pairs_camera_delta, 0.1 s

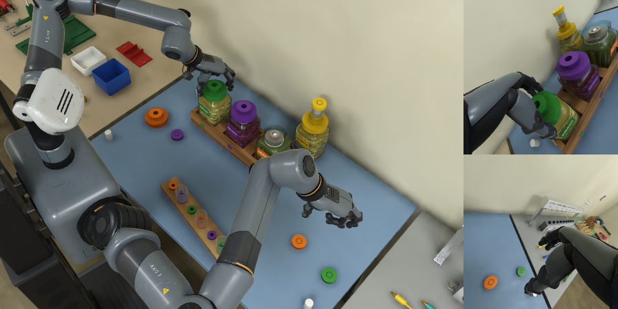R 225 144 1084, -2 60 80, 99 14 -7, 85, tips 17 -4 124, 28 97 125, 6 98 124, -13 40 66. L -52 -205 1441, -1 59 81, -93 28 -22, 79, tips 18 2 124, 28 -94 125, 6 -94 125, -13 -41 59. Base. Camera 1207, 1 -59 -81

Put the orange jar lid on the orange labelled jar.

R: position x=+0 y=+0 z=+0 thumb thumb_x=+0 thumb_y=+0 thumb_z=+0 index index_x=+0 index_y=-1 index_z=+0 middle middle_x=+0 middle_y=+0 middle_z=+0 ring ring_x=+0 ring_y=+0 ring_z=-1 | L: position x=+0 y=+0 z=+0 rotation rx=+0.0 ry=+0.0 rz=+0.0 grip=+6 thumb thumb_x=+0 thumb_y=+3 thumb_z=+0 index index_x=+1 index_y=-3 index_z=+0 middle middle_x=+0 middle_y=-3 middle_z=+0 ring ring_x=+0 ring_y=+1 ring_z=+6 | base forward=+0 left=+0 turn_left=+0.0
